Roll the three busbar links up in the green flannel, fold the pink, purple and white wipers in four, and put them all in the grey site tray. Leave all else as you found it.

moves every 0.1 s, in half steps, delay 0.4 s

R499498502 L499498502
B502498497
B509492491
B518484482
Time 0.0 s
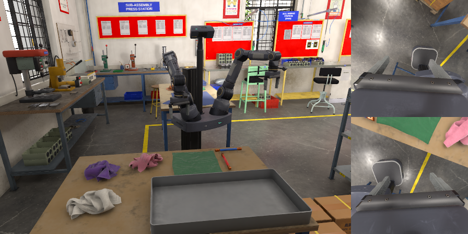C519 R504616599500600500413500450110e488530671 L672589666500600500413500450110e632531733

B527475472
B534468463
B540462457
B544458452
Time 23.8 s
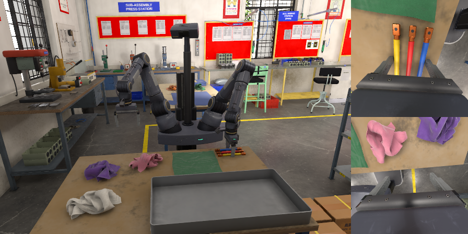C519 R429616559500600500401500490110e443530631 L581667567500600500489500599090e605542602

hold
L500500502500500500495
hold
hold
hold
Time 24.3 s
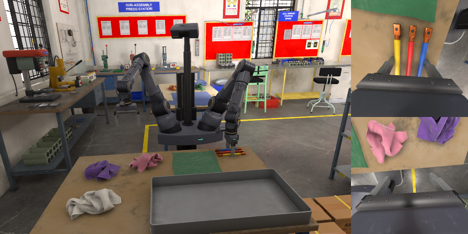C519 R429616559500600500401500490110e443530631 L581667567500600500489500599080e605542602

L500500502500500500495
hold
L500500502500500500495
hold
L500500502500500500497
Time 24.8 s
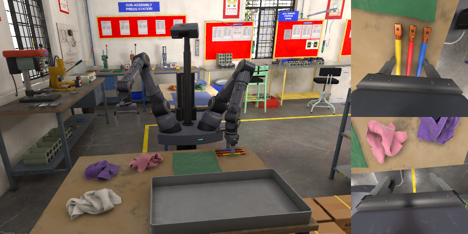C519 R429616559500600500401500490110e443530631 L581667567500600500489500599075e605542602

hold
L500500502500500500495
hold
L500500502500500500495
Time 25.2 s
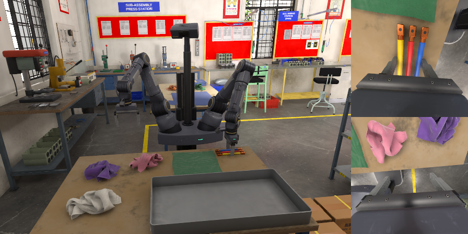C519 R429616559500600500401500490110e443530631 L581667567500600500489500599065e605542602

hold
hold
hold
L500500502500500500495
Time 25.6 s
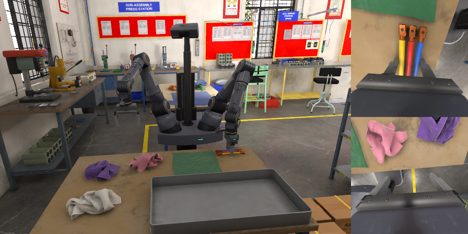C519 R429616559500600500401500490110e443530631 L581667567500600500489500599057e605542602

hold
L500500500500500500497
hold
L500500502500500500495
hold
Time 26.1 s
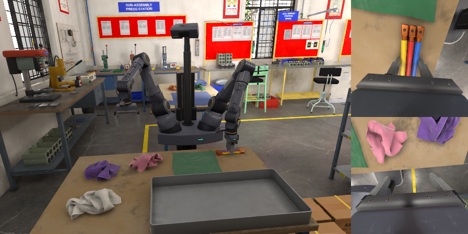C519 R429616559500600500401500490110e443530631 L581667567500600500489500599048e605542602

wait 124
L500492500
L500484500
L498476499
L494470499
L493476498
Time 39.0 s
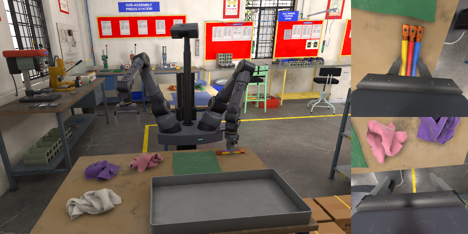C519 R429616559500600500401500490110e443530631 L581667567500600500488500599045e605542602

L491484496
L480492493
L467494490e494506483
L451496485
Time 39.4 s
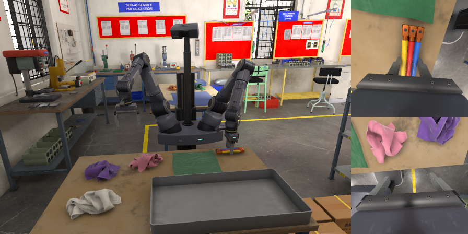C519 R429616559500600500401500490110e443530631 L580664567500600500488500599045e605541605

L440496482
L427496479500502500500
L420496474
L413496474
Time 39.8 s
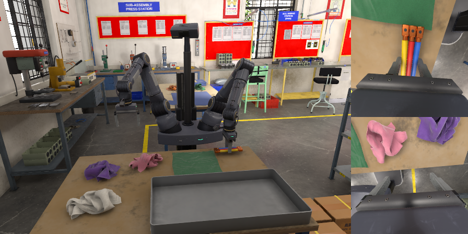C519 R429616559500600500401500490110e443530631 L576662565500600500489500599045e604541603

L411496472
L413496474498502500500
L413496474
L418494475
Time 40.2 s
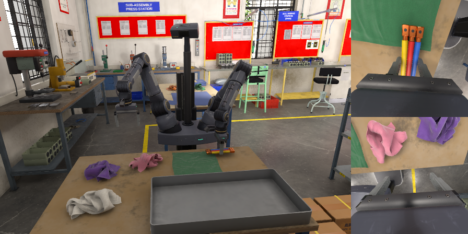C519 R429616559500600500401500490110e443530631 L562662561500600500489500599045e598543595

L424494477
L433496479
L444496483500502502500
L460496487
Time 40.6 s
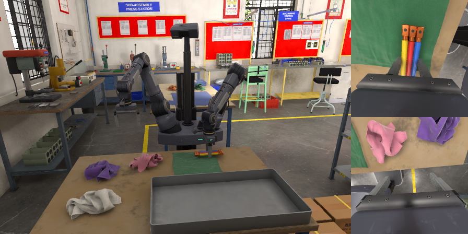C519 R429616559500600500401500490110e443530631 L546662555501600500490500599045e587546586

L473496492
L486500495
L493506498
L498512499
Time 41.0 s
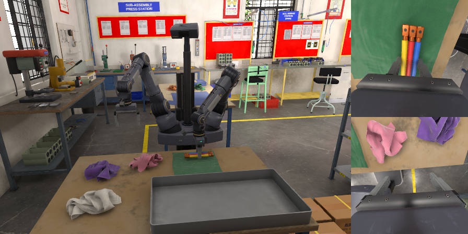C519 R429617559500600500401500490110e443530631 L530662550500600500490500600045e578550581

L498514500
L498510500
L500506502
L500502500
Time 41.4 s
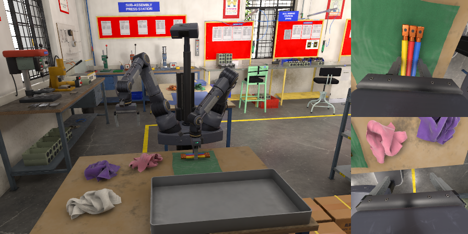C519 R429616559500600500401500490110e443530631 L526663549500600500491500600045e575551579

hold
hold
hold
hold
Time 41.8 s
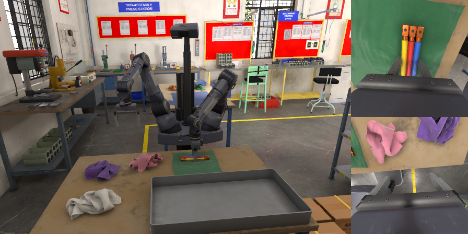C519 R429617559500600500401500490110e443530631 L525666548500600500491500600045e574553577

L503494503
L503492503
hold
hold
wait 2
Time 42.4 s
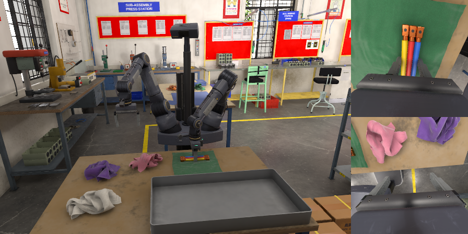C519 R429617559500600500401500490110e443530631 L525666548500600500491500600045e574553577

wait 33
L500496502500500500486
L500498502
hold
hold
hold
hold
hold
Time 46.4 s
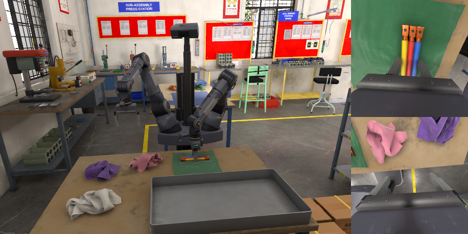C519 R429617559500600500401500490110e443530631 L525666548500600500491500600045e574553577

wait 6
L500498502
hold
hold
hold
L500498502
hold
hold
hold
hold
hold
L500498502500500500510
R502500501
L500498502500500500507
R505502503
R507502502 L502500501
R507502502
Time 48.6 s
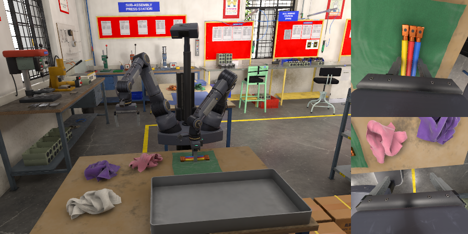C519 R429617559500600500401500490110e443530631 L525667548500600500491500600044e574553577

R507502502 L502498501500500500506
R509506504 L502494501
R514508505 L502486501
R522512507 L503476503
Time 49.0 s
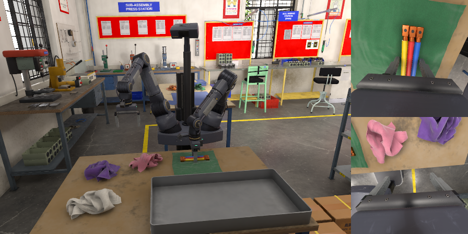C519 R429617559500600500401500490110e443530631 L525667548500600500491500600052e573553577

R532516507 L503466503
R541520507 L503462505
R543522506 L503462505
R541522507 L503472505
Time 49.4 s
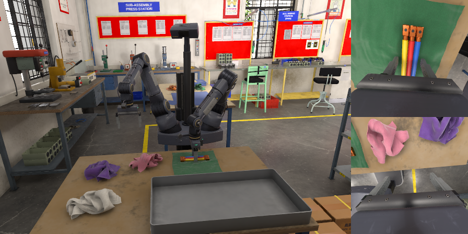C519 R431619559500600500401500490110e443530631 L525665548500600500491500600060e574553577

R541520507500500500494 L503480505
R539518507 L506490507500498500500
R537518508500500500489 L506494507500494500496
R537516508 L508498508500490500500
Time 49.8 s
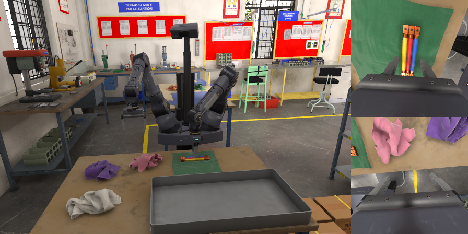C519 R439624560500600500401500490110e443530630 L526658549500600500491500600060e576549581

R539516507500500500495 L509498510500488500500
R539516507 L512500514500484500500
R541516507500500500496 L513498513500480500500
R541516507 L516498515500478500500
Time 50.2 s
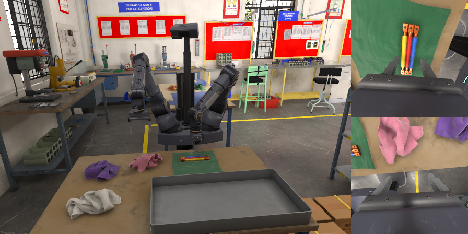C519 R447628561500600500401500490099e443530629 L526656550500600500488500599060e577548583

R543516508498500499495 L516498517498474500496
R543516508 L517498519498472500500
R543514508500500500495 L517498519500470500496
R543516508 L517498519500468500500
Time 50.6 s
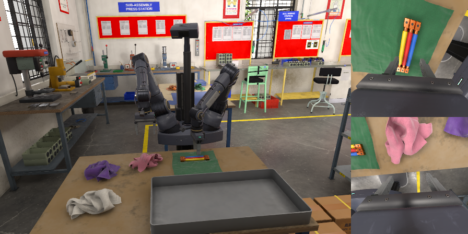C519 R454631562500600500400500490090e442530627 L528656552500600500478500598057e578546584

R543516506500500500495 L519500520500464500500
R541514507 L520498522500464500500
R543514508500500500496 L520498522500464500497
R543514508 L520498522500464500500
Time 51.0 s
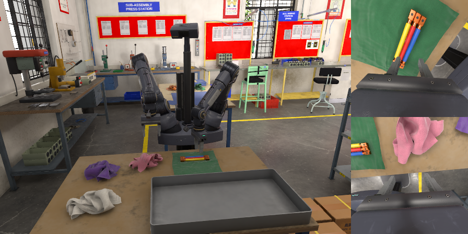C519 R463635563500600500401500490080e442530624 L532656555500600500457500590049e578543588

R541516507500500498495 L521498520500462500500
R539516507 L522498521500460500500
R539514507500500500495 L520498522500462500496
R539514507 L520500522500462500500
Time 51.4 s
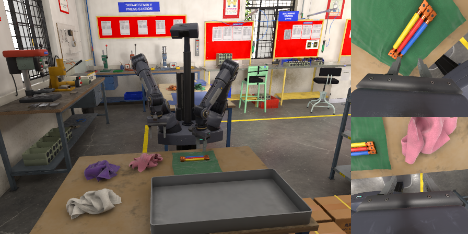C519 R472638564500600500400500490071e442531619 L536656559500600500435500576046e579540592

R536516506498500500496 L521500520500462500500
R534516506 L519498520500462500500
R532514507500500500495 L517498520500464500496
R531514507 L517498519500466500500
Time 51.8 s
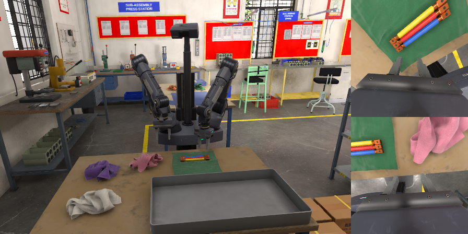C519 R480642566500600500400500490061e443531613 L540656563500600500417500556042e579538596

R531516507500500498495 L519500518500468500500
R528518506 L516498517500468500500
R526516504500500500495 L516500517500470500497
R522516505 L514500515500474500500
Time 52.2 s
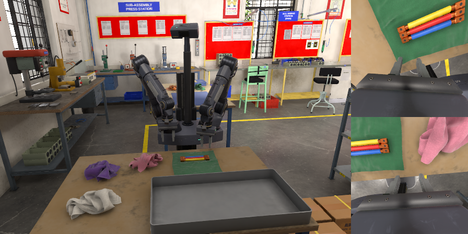C519 R487645566500600500400500490052e446532606 L544656567500600500405500531038e579535600

R519516504500500500496 L512498514500476500500
R517518504 L509498512500480500500
R515518504 L509500512500482500500
R513518503 L508500508500486500500
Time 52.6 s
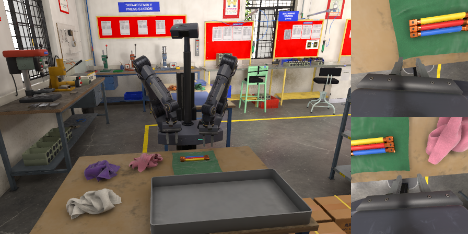C519 R492649567500600500400500490042e449533600 L547656570500600500400500509035e579534603

R509520504500500500492 L506498507500488500496
R505520503 L503500505500492500500
R502520501 L501502504
R500524502 L500510502
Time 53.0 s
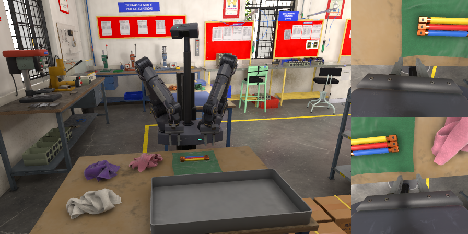C519 R496652568500600500400500490038e452535595 L549656572500600500400500497035e580533605

R500528502 L500520502
R500528502 L500528502
R500528502 L500532502
R500522502 L500528502
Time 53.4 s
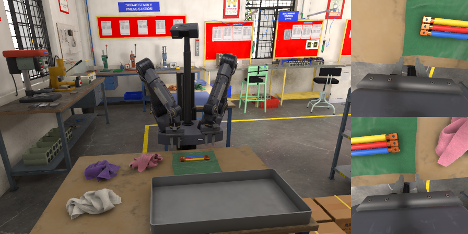C519 R497656568500600500400500490030e455536591 L550656573500600500400500490031e579533606

R500516502 L500522502
R500508502 L500512502
hold
hold
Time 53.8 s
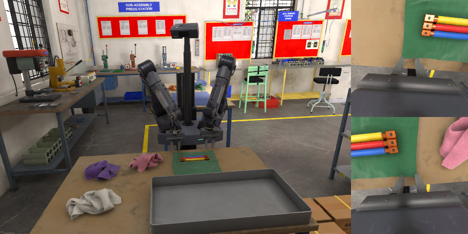C519 R497663568500600500400500490030e458538586 L550662573500600500400500491031e577534601

hold
hold
hold
R500498502 L498502500
hold
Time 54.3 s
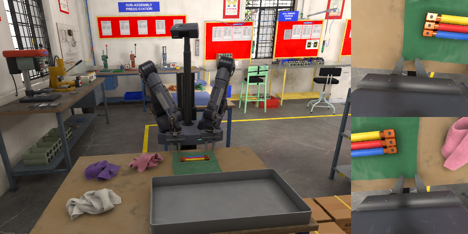C519 R497665568500600500400500490030e459539584 L550664573500600500400500491031e575536599

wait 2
R500500500 L500500500
R500504500 L500504498
R501508498 L499508496
R503508495 L499508496
R503506495 L499508496
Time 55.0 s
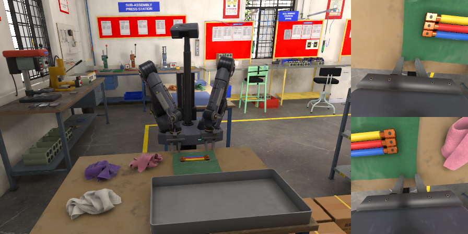C519 R497665568500600500400500490030e459539584 L550665573500600500400500491031e574536598

R501506498 L500506498
Re497504495
L500502500
hold
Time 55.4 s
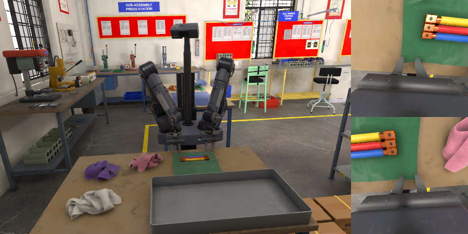C519 R497666567500600500400500490030e460540583 L550666572500600500400500491031e573537597

hold
hold
hold
L500500500
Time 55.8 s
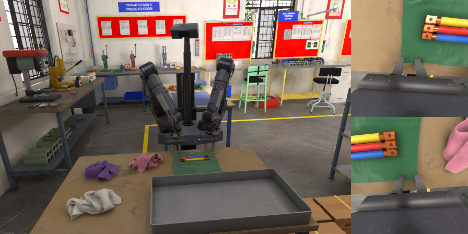C519 R497667567500600500400500490030e460541582 L550667571500600500400500491031e573537596

hold
L500502500
hold
L500502502
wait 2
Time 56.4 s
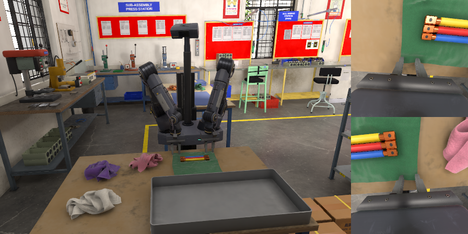C519 R497667567500600500400500490030e460541582 L549667571500600500400500491031e573538596

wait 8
L500504502
hold
hold
L500502502
hold
R500502502498500500493 L500502502500500500492
R502502501
L498502500
hold
hold
hold
R500504502500500500496 L500504502500500500496
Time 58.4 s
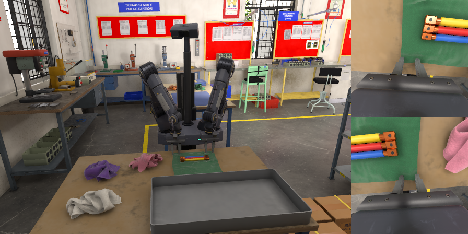C519 R498667567500600500400500490023e460541582 L549667571500600500400500491031e573538596

R502502501
R504502501500500500494 L499502502500500500494
R507502502 L494502501
R507502502500500500496 L492502502500500500496
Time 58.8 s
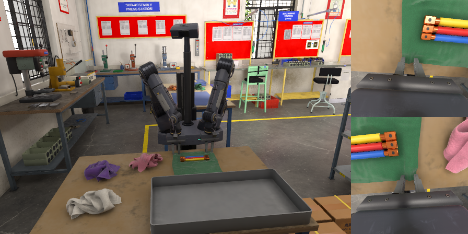C519 R498667567500600500400500490023e461541582 L549667571500600500400500491023e573538596

R507502502 L492502500
R507502502500500500497 L492502500500500500497
R507502502 L492504500
R505502503500500500495 L494502501500500500495
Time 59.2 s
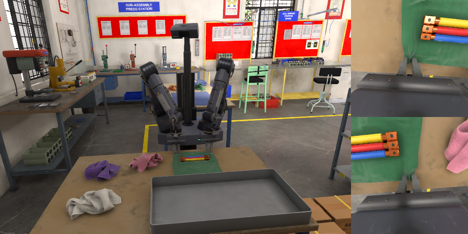C519 R498667567500600500400500490013e461541582 L549667571500600500400500491013e573538596

R505504503 L494502501
R505502503
L499504502
hold
